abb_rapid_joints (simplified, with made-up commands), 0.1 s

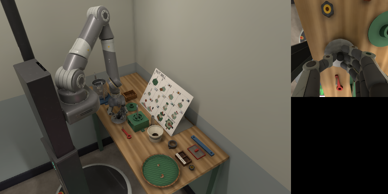R joints -30 51 -17 141 -45 -19 90, 340 57 838, 0 0 -100, 95 -30 0, 18, tips 0 -19 175, 30 13 176, 0 22 179, -30 14 177. Torso joints 898. Camera -253 -948 1863, 52 61 -60, 76 -65 -1
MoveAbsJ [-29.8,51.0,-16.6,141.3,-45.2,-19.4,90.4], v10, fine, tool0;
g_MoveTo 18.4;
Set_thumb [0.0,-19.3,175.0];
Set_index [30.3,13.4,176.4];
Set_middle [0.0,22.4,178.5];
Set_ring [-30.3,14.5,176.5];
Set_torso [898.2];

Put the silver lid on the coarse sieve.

MoveAbsJ [-27.6,46.7,-14.4,142.4,-49.0,-15.1,90.9], v200, fine, tool0;
g_MoveTo 3.8;
Set_thumb [0.0,-11.3,172.4];
Set_index [30.3,12.5,176.4];
Set_middle [0.0,11.9,175.2];
Set_ring [-30.3,12.5,176.5];
